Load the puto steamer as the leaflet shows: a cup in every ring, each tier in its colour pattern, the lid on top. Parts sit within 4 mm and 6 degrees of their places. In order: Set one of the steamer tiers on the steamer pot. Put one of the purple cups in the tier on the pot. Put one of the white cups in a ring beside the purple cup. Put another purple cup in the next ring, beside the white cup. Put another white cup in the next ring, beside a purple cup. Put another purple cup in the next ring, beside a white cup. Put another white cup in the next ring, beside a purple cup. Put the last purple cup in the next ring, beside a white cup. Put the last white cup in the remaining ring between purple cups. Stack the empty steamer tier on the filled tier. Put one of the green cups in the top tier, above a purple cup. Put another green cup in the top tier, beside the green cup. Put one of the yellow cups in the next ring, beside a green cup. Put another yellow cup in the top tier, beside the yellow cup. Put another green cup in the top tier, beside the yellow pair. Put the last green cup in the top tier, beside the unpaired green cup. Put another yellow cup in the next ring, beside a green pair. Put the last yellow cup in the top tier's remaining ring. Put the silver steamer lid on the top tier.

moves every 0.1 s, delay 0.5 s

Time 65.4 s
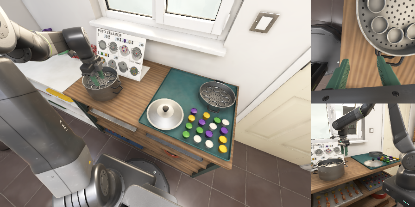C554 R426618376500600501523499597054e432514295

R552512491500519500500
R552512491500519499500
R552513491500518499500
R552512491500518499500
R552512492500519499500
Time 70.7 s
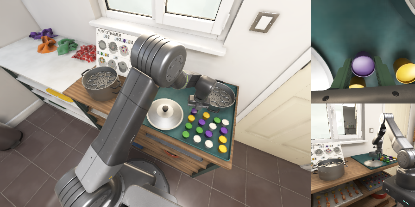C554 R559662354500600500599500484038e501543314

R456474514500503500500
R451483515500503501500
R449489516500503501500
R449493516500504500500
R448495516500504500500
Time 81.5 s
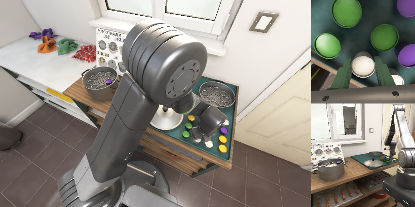C553 R555662310500600500597500523038e502530293

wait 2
R499486500
R498472501
R495459503
R490452506
R482452512
R474458519
R466469526
R461479529500499501500
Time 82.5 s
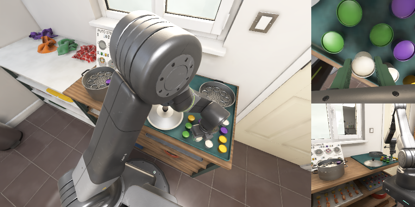C553 R555654310500600500597500523038e499526290

R458488531
R457494532500499500500
R457496533
R456497533
R456497533501499501500
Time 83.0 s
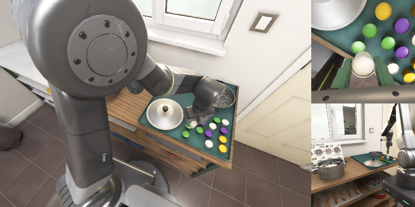C553 R542633320500600500597500523038e481516285

R456496533
R456496533500499500500
R456497533500499500500
R457497533
R457497533501499501500
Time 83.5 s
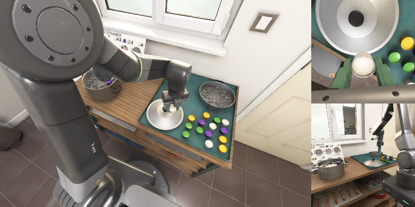C554 R519630338500600500597500525038e468513287

R457497533501498501500
R457496533
R457496533500499500500
R456497533
R456497533
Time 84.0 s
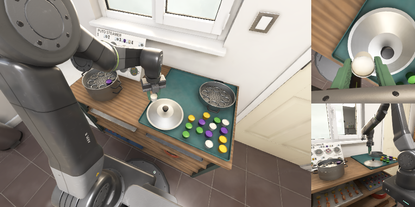C554 R495628357500600500596500526038e459513292

R457496533501499501500
R457497532
R457497532500499500500
R457496532500499500500
R458496533
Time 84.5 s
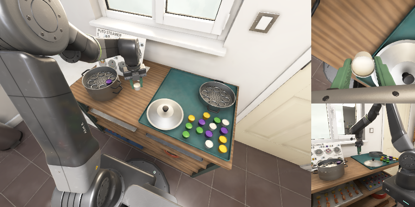C554 R471626375501600499596500528038e450516300

R458498533501499501500
R458500532
R460504529
R465508526500499500500
R476512518
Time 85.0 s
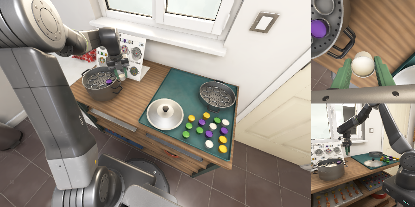C554 R448624394500600500595500530038e441522311

R488514509
R496509503
hold
hold
hold
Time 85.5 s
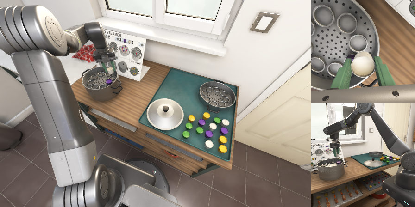C554 R427627410500600499595500532038e431532323

R500499499
R501499498
hold
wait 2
R500506499
R499514499
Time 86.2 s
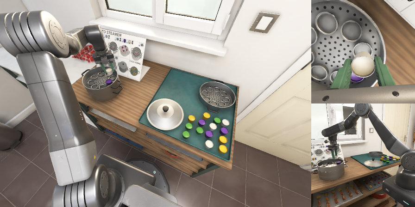C554 R425630412500600500595500532038e428536326

R499520499
R500521499
R500518499
R500513498
R500507498
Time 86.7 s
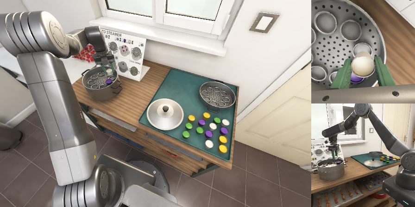C554 R425632412500600500595500532038e428536327

R500502499501500500511
hold
hold
R501500499
hold
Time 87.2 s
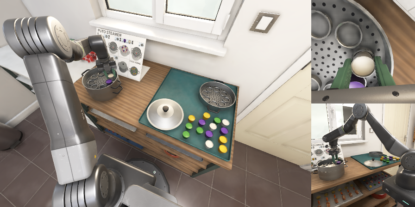C554 R424642411500600500595500532038e427539330

hold
hold
hold
R500486499
R501472498
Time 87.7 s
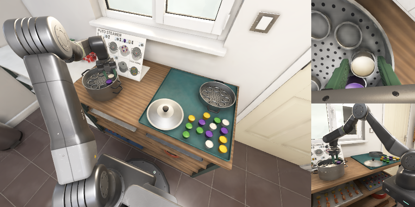C554 R424643412500600500595500532049e427539330

R507460495500501500500
R515456492500501500505
R526462485500503500500
R536474479500506500500
R543487476500510500500
R545498475499512500500
R546505475499513500500
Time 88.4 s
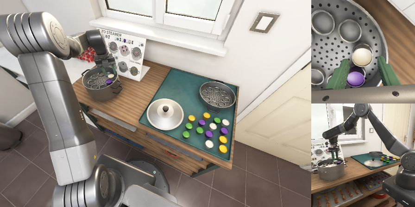C554 R426633411500600500595500531049e429535326

R546508474500514500500
R545509474500515500500
R545509474500515500500
R546509475500515499500
R546509475500514499500
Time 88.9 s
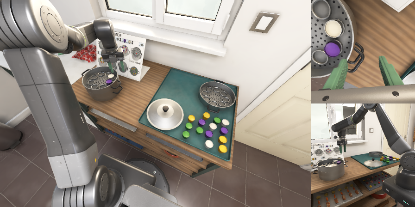C554 R445621401500600500598500517054e439525316

R545509475500514500500
R545508474500515500500
R545508474499515499500
R545509475499515499500
R545510475500514500500
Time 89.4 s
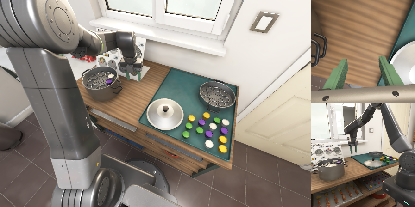C554 R471626387500600500599501489054e450521309

R545509475500514500500
R545509475500515499500
R545509475500515499500
R545508474500514499500
R545508475500514499500
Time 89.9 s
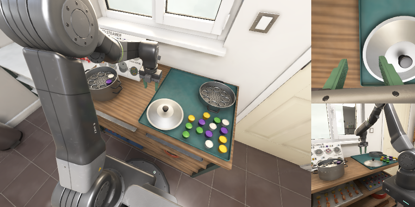C554 R496631373500600500592500462054e461520306

R544509475500515500500
R544509475500515500500
R545509475499514499500
R544509475499514499500
R544510475500513499500
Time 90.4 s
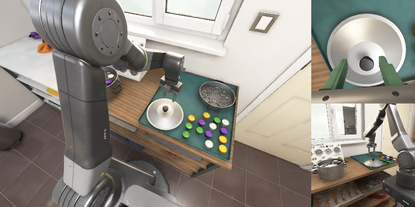C554 R521637359499600500578501438054e473521304

R543512476500511499500
R539516478500507500500
R533518481500504500500
R522518487500502499500
R511516493
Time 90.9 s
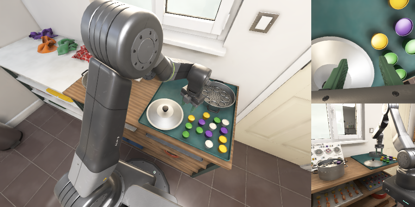C554 R547642346499600500558500419054e488526302

R503509497
R500502500
hold
hold
hold
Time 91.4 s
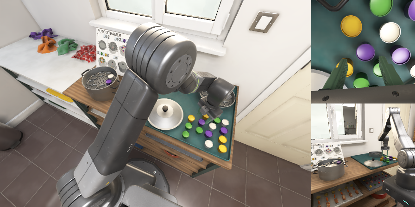C554 R566651335499600500547501412054e502534302

hold
hold
R498500500
hold
R498499499
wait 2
R499508500
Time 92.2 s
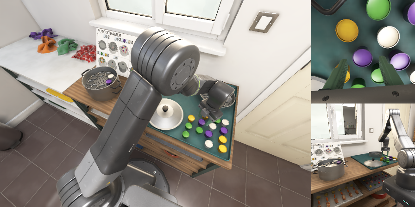C554 R567654335500600500547500412054e504536302

R499517499
R499519499
R499515499
R499509500
R499502500
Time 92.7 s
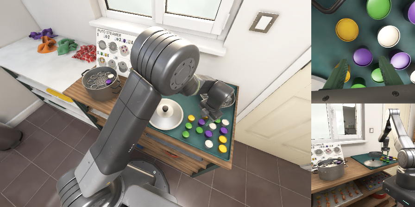C554 R567654335500600500547500412054e503536302

hold
R499499499500500500480
R499499499
hold
hold
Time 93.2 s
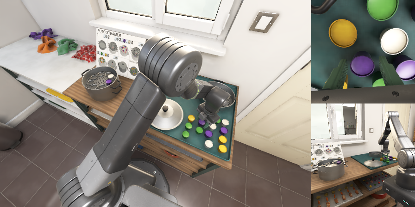C554 R567662335500600500547500412054e506540305

hold
hold
R499499500500500500496
hold
hold
R498487500
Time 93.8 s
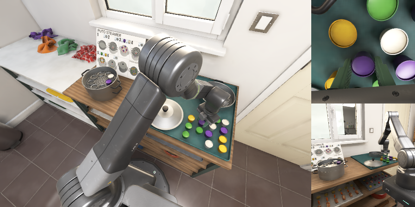C554 R567662335500600500547500412038e506540305

R498472500
R495459502
R490453505500501500500
R481453510500502500500
R473458514500503500500
R464468519500505500500
R458478523500506500500
R454488525500507500500
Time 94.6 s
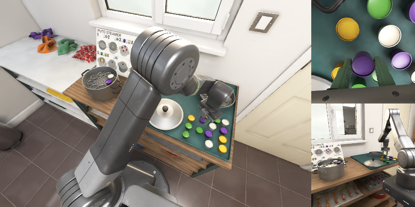C554 R566652335500600500547500412038e502535302

R453494526500508500500
R453496526500508501500
R453496526500508501500
R453496526500508500500
R453496526501507500500
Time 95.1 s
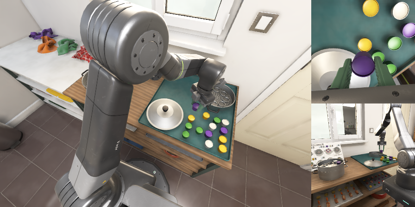C554 R551632344500600500541500409038e487524298

R453497526501507500500
R453497526500508500500
R452497526500508501500
R453496526501508501500
R453496526501508500500
